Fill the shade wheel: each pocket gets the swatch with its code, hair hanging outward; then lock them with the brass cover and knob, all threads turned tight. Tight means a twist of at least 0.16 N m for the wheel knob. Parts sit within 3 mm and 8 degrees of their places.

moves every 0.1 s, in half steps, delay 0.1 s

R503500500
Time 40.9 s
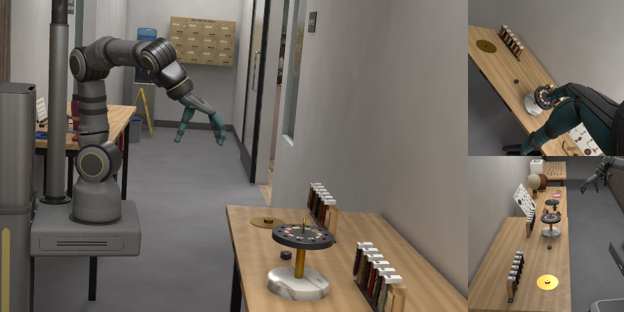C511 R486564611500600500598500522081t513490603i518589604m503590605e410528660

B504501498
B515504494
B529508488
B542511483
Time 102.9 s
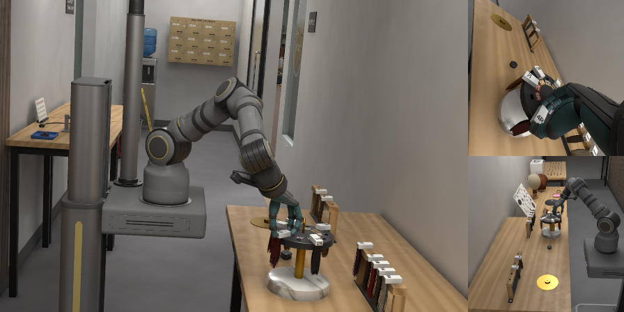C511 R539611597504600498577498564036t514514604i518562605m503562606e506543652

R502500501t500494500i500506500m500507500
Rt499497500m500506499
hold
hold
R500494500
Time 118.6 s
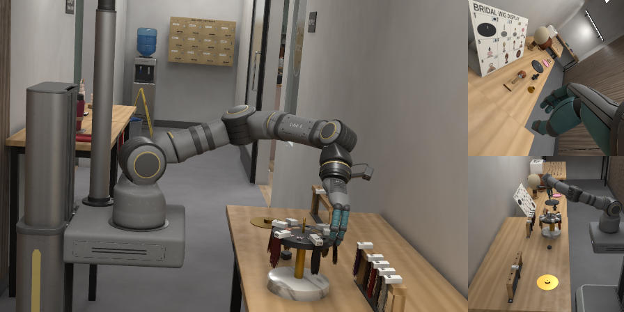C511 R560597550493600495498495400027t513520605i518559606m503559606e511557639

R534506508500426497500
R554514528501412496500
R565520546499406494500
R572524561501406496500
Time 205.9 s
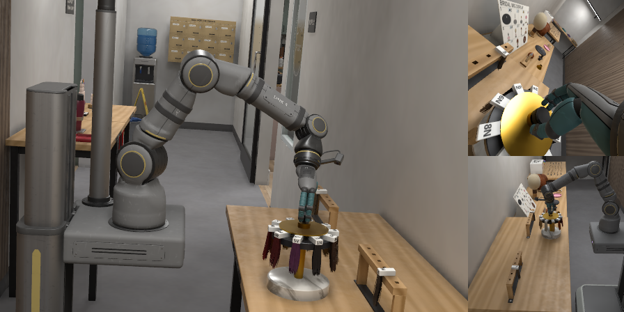C511 R553603606500600501493501400039t513513605i518566606m503565605e484525619

R499500502500362500500
R499500502500370500500
R499500502500386500500
R499500502500400500500
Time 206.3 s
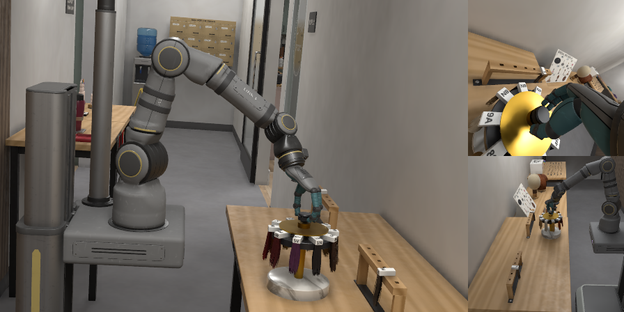C511 R552603607499600501565501424039t513513605i518566606m503565605e467518622

R502498501501410498500
R503498500500422497500
R502498497500430497500
R502498497498436499500
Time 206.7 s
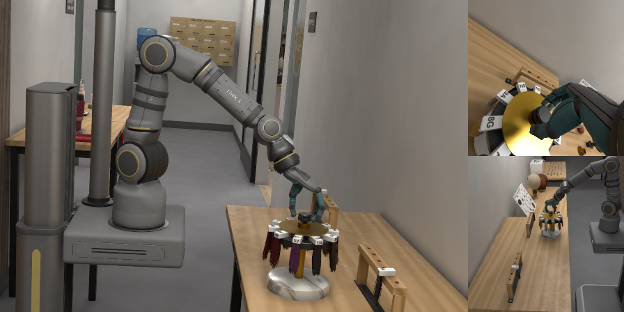C511 R552603607499600501594501466039t513513605i518566606m503565605e460517624

R502498497498436499500
R503500500500426500500
R503500500501416498500
R503498502501406498500
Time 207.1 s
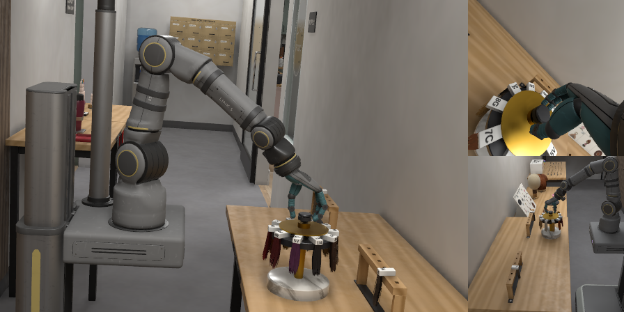C511 R552603607498600500600502505039t513513605i518566606m503565605e461517622

R504496501501390498500
R502498501501376498500e561524435
R501500498501366498500
R500500497501364498500
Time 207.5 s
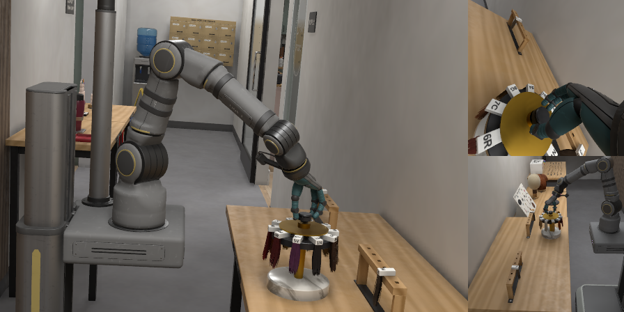C511 R552603607499600499577501564039t513513605i518566606m503565605e468519615

R498500496501362498500
R498500496500364500500
R497500498502364501500
R500500497500364503500
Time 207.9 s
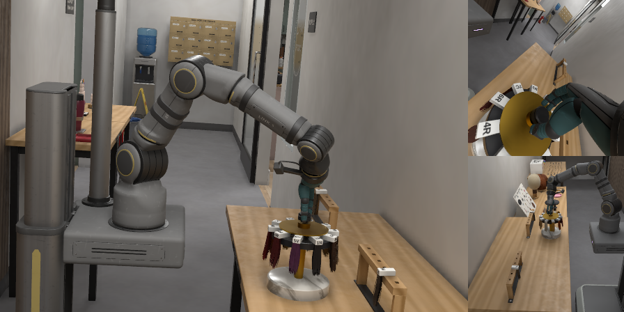C511 R552603607501600500507500600039t513513605i518566606m503565605e481528603

R500500497499364502500
R501500498499368502500
R500500500499386502500
R500498500499412502500
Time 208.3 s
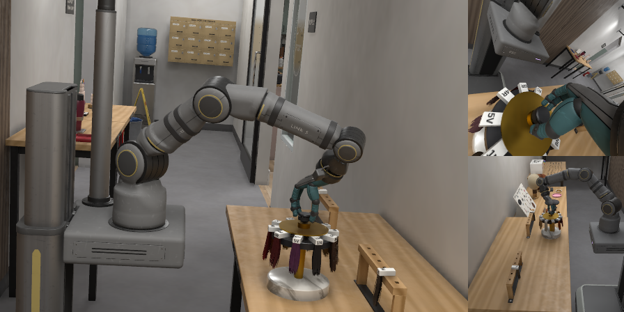C511 R552603606501600500441500581039t513513605i518566606m503565605e495539601

R500498500500446500500
R500498500500474500500
hold
R500500500500498500500
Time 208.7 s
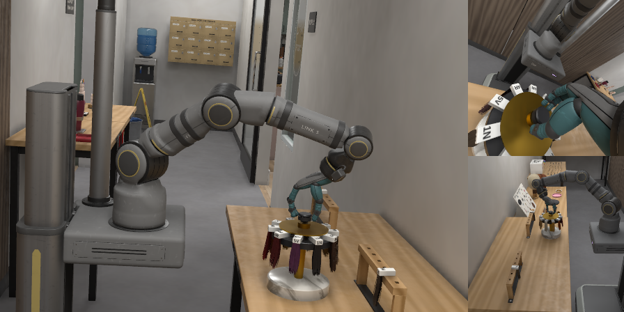C511 R552603606500600500414500551039t513513605i518566606m503565605e500543603

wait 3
Rt500506500i500493500m500494500
Rt500512500i500488500m500489500
R501500498t500505499i500496499m500499500
Rt500500499i500497500m500499500
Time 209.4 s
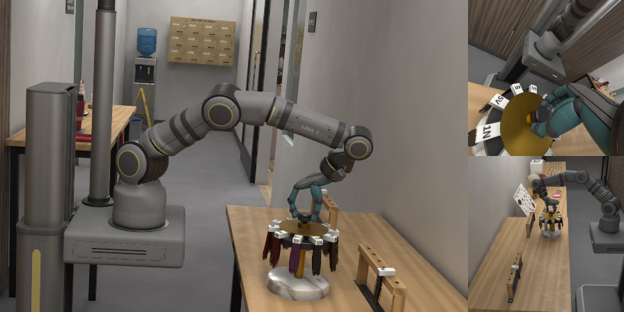C511 R552603606500600500414500550029t513518605i518560606m503560605e500543603

Rt500506499i499495499m501498500
Rt501512498i499490498m501494499
Rt501514497i499489497
Rt501511498i500491498
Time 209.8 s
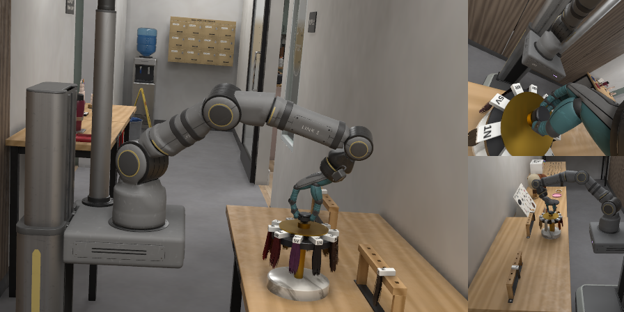C511 R552603606500600500414500550027t512519604i518558606m503559606e500543603

R500498500500512500500t501512497i500490497
R500498500500534500500
R499500502500566500500i499491498
R499500502500598500500t502512497
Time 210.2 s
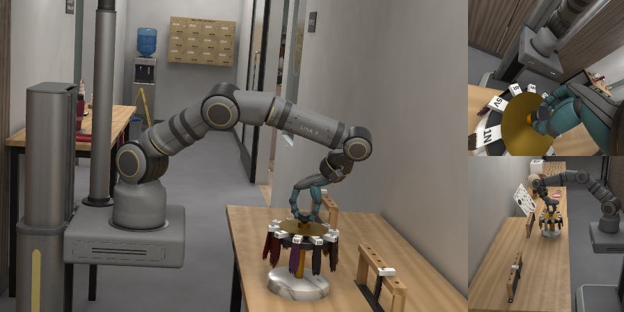C511 R552603606500600500420500560025t512520604i519557605m504558605e499542603

R500500503500620500500
R500500503500632500500
R502500501501636498500
R502500501501638498500
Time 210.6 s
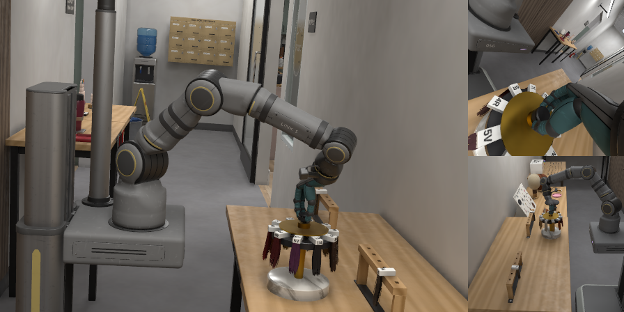C511 R552603607500600500476500597025t513520604i518557606m504557605e491535600

R502500501500638500500
R502500501500638500500t501514497i499491498m500496499
R503500500500638500500t501516496i499490497m500496498
R503500500500638500500t502518495i499489497m500495498
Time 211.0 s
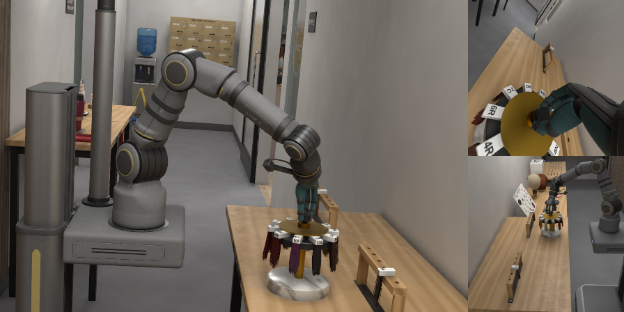C511 R552603607500600500553500585024t513520605i518556606m504557605e476524606

R503500500500630500500
R501500498500616500500
R501500498498602499500
R501500498498588499500
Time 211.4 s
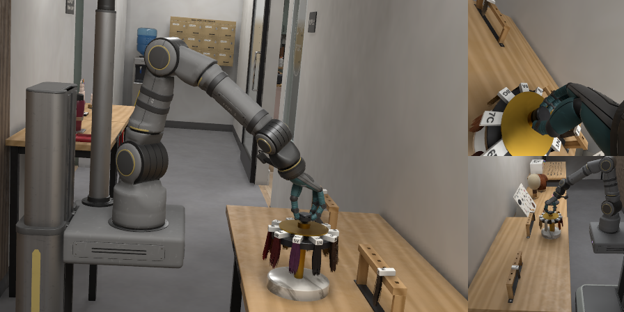C511 R552604607499600500597501526024t513521604i518557606m504557605e465518618

R501500498498576499500
R501500498500566500500
R503500500500562500500t501515496i499487496
R501500498500562500500
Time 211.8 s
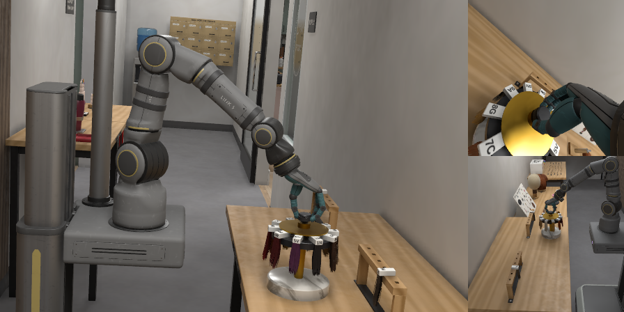C511 R552604607499600500598501481024t513521604i518557606m503558605e460517623

R501500498499570502500
R502500497497578500500
R502500497497588500500
R502500497497604500500
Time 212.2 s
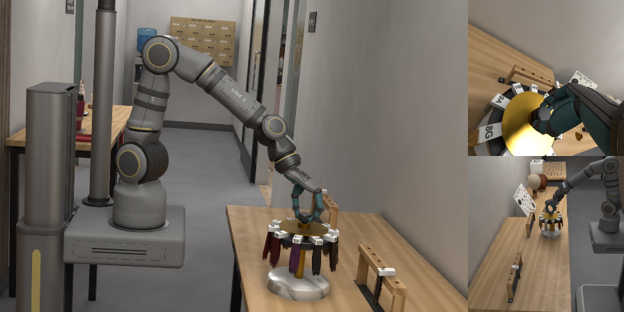C511 R552604607499600501582501443024t512521604i518557606m503558605e461517624

R501500496497620500500
R501500496497632500500
R501500496496636502500
R501500496498638503500
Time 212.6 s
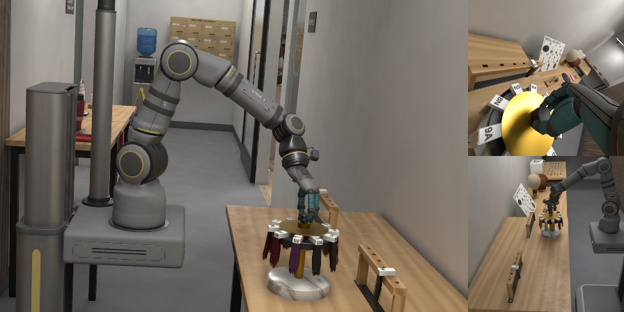C511 R553604607501600501527501404024t513521604i518557605m503558605e471520622

R500500497499638502500e606556485
R497500498499638502500
R497500498499636502500
R498500499499618502500
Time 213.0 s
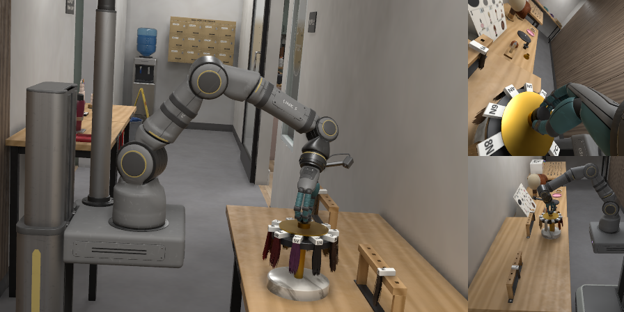C511 R553604606500600501449501414024t513521604i518557605m503557605e489528619

R498500499499592502500
R498500499500558500500
Rt500511498i500491498m500496499
hold
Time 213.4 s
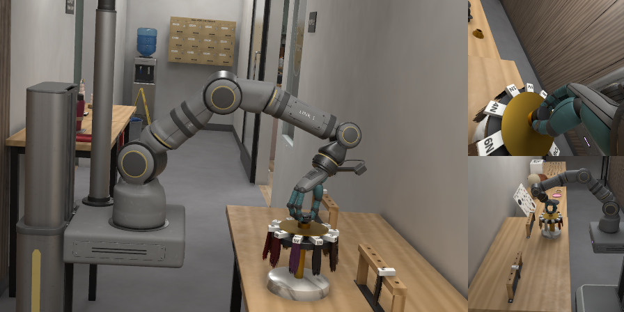C511 R552604606500600500413500450024t513521604i518557605m503557605e498536617

Ri500492498
R500500500t501512497
hold
Rt500507499i499496499m500498499
Rt500501500i500499500m500499500
R500498500t500499500i500501500m500501500
Rt500498500i500501500m500502500
Rt500498500i500502500m500503500
Rt500498500i500502500m500503500
Rt500495500i500508500m500506500
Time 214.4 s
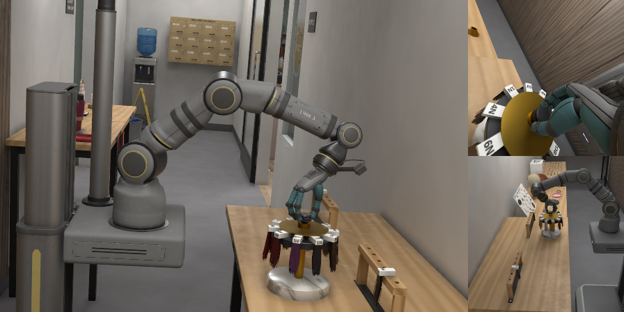C511 R552604606500600500412500452030t513517605i518559606m503560605e499536617

Ri499506500
Rt500497500m500503500
hold
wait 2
R500500500500490500500
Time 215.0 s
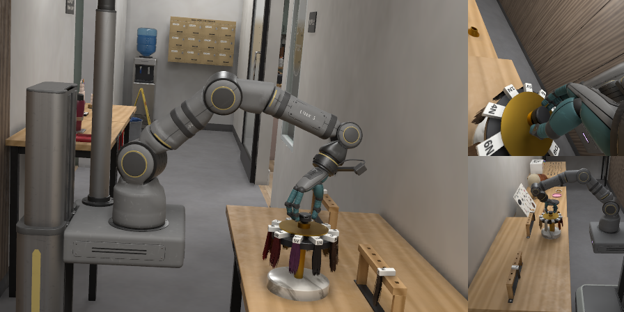C511 R552604606500600500412500452039t513513605i518565606m503565605e499536617

R500500500500468500500
R500498500500438500500
R502496501500406500500e452458507
R502494501500382500500
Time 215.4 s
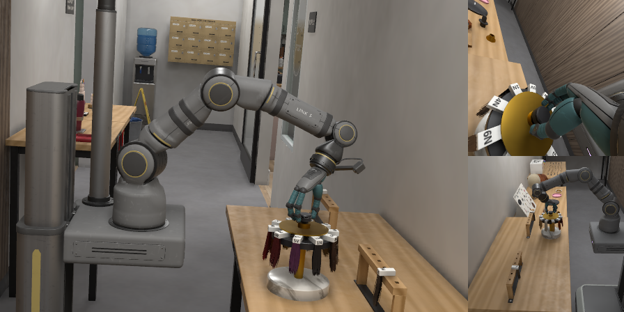C511 R552604606500600500425500434039t513513605i518565606m503565605e497534618

R502494501500368500500
R502496501500364500500
R500498503500362500500
R500498500498362499500
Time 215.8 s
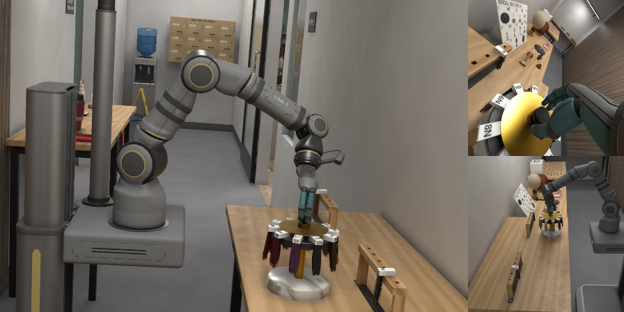C511 R553603606500600501481501402039t513513605i518565606m503565605e484525620

R499498502500362500500
R499500502500370500500
R499500502500384500500
R499500502500398500500
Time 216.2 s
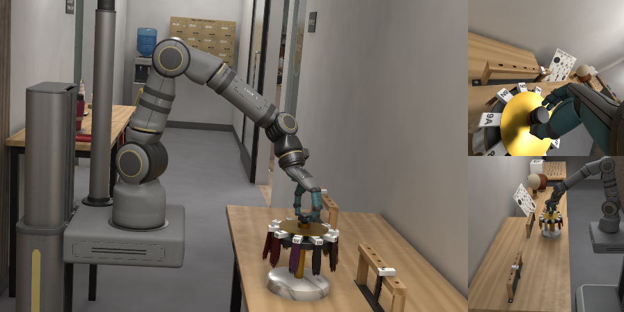C511 R552603607499600501564501423039t513513605i518565606m503565605e467518622

R502498501501410498500
R503498500500422497500
R502498497500430497500
R501498496498436499500
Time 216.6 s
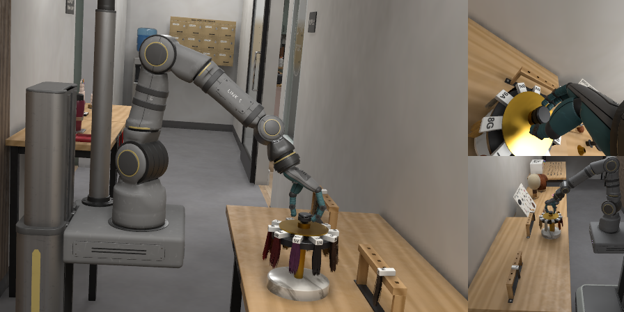C511 R552603607499600501594501465039t513513605i518565606m503565605e460517624

R502498497498436499500
R503498500500428500500
R503500500501418498500
R503498502501408498500
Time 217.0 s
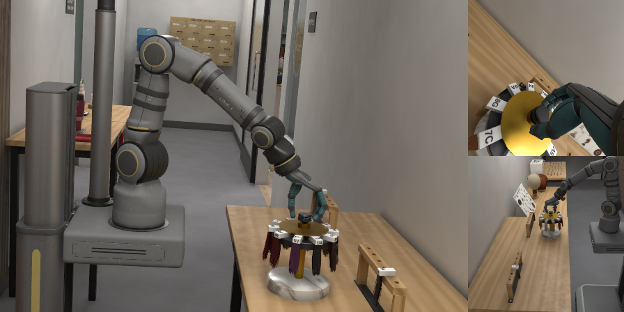C511 R552603607498600500600502503039t513513605i518565606m503565605e461517622

R503498502501394498500
R502498501501378498500
R501500498501368498500
R500500497501362498500e579544427
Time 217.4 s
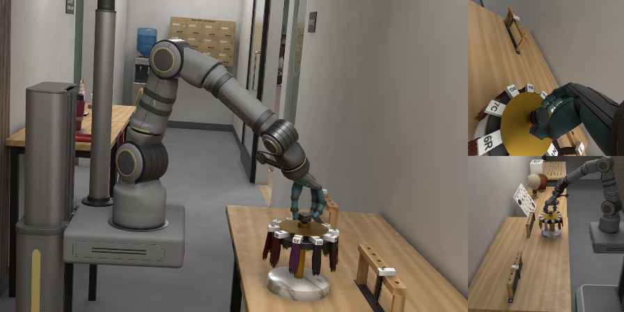C511 R552603607499600500579501562039t513513605i518565606m503565605e468519616

R500500497501362498500
R498500496500362500500
R498500496502364501500
R498500499500364503500
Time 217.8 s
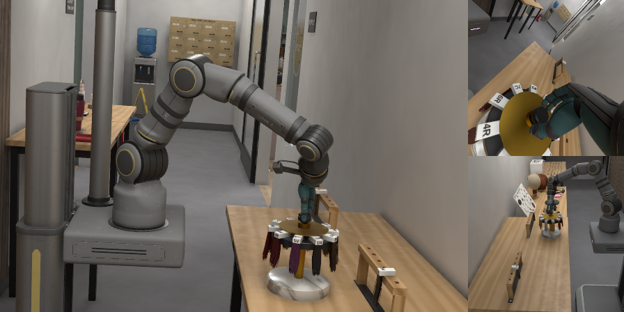C511 R552603607501600500509500600039t513513605i518565606m503565605e481527604

R500500497499364502500
R500500497499366502500
R501500498500384500500
R502498501502408501500
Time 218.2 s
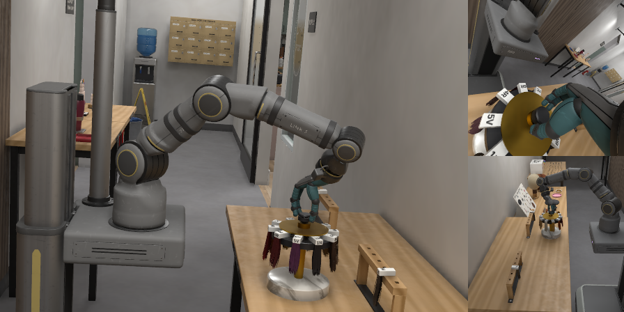C511 R552603606500600500435500576039t513513605i518565606m503565605e495538601

R502498501500442500500
hold
hold
hold
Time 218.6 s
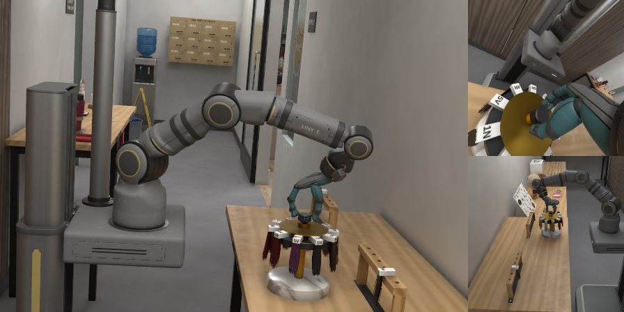C511 R552603606500600500414500551039t513513605i518565606m503565605e500542604

hold
R500500500500500500500
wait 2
Rt500507500i500494500m500495500
Rt500513500i500488500m500489500
Rt500505499i500494499m500496500
Rt501508498i500495498m500498499
